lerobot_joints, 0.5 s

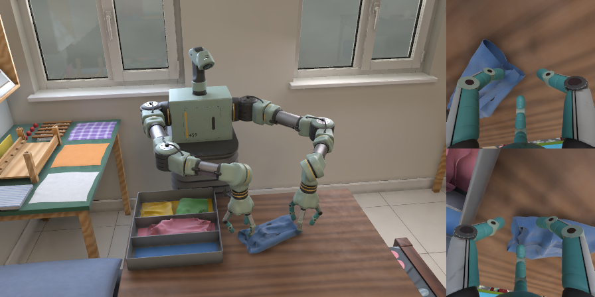R joints 87 -6 -91 60 -122 101 124, 547 106 49, 0 7 -100, 0 100 7, 62, tips 0 -39 146, 33 19 147, -34 20 146. L joints 88 50 -93 83 -118 100 92, 550 335 49, 0 -7 -100, 0 100 -7, 62, tips 0 39 146, 33 -20 147, -33 -19 147. Torso joints 238. Base. Camera 1640 -96 973, -88 11 -47, 13 99 -2
{"right_j1.pos": 86.6, "right_j2.pos": -5.6, "right_j3.pos": -91.3, "right_j4.pos": 59.9, "right_j5.pos": -122.3, "right_j6.pos": 101.0, "right_j7.pos": 124.2, "right_grip.pos": 43, "right_thumb_x.pos": 0.0, "right_thumb_y.pos": -38.9, "right_thumb_z.pos": 146.4, "right_index_x.pos": 33.2, "right_index_y.pos": 19.1, "right_index_z.pos": 146.5, "right_middle_x.pos": -34.0, "right_middle_y.pos": 19.5, "right_middle_z.pos": 146.3, "left_j1.pos": 87.7, "left_j2.pos": 50.0, "left_j3.pos": -92.8, "left_j4.pos": 83.2, "left_j5.pos": -118.3, "left_j6.pos": 99.8, "left_j7.pos": 92.3, "left_grip.pos": 43, "left_thumb_x.pos": 0.0, "left_thumb_y.pos": 39.2, "left_thumb_z.pos": 146.4, "left_index_x.pos": 33.3, "left_index_y.pos": -19.6, "left_index_z.pos": 146.6, "left_middle_x.pos": -33.3, "left_middle_y.pos": -19.3, "left_middle_z.pos": 146.8, "t1.pos": 238.2, "forward.pos": 0.0, "left.pos": 0.0, "turn_left.pos": 0.0}

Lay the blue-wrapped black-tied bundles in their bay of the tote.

{"right_j1.pos": 86.9, "right_j2.pos": -7.3, "right_j3.pos": -91.9, "right_j4.pos": 54.9, "right_j5.pos": -120.7, "right_j6.pos": 100.3, "right_j7.pos": 115.5, "right_grip.pos": 43, "right_thumb_x.pos": 0.0, "right_thumb_y.pos": -38.9, "right_thumb_z.pos": 146.3, "right_index_x.pos": 33.6, "right_index_y.pos": 19.2, "right_index_z.pos": 146.6, "right_middle_x.pos": -33.8, "right_middle_y.pos": 19.6, "right_middle_z.pos": 146.0, "left_j1.pos": 83.8, "left_j2.pos": 55.0, "left_j3.pos": -87.7, "left_j4.pos": 88.6, "left_j5.pos": -114.7, "left_j6.pos": 95.2, "left_j7.pos": 99.5, "left_grip.pos": 44, "left_thumb_x.pos": 0.0, "left_thumb_y.pos": 39.4, "left_thumb_z.pos": 146.3, "left_index_x.pos": 33.6, "left_index_y.pos": -19.9, "left_index_z.pos": 146.6, "left_middle_x.pos": -34.1, "left_middle_y.pos": -19.7, "left_middle_z.pos": 146.2, "t1.pos": 238.2, "forward.pos": 0.0, "left.pos": 0.0, "turn_left.pos": 0.0}
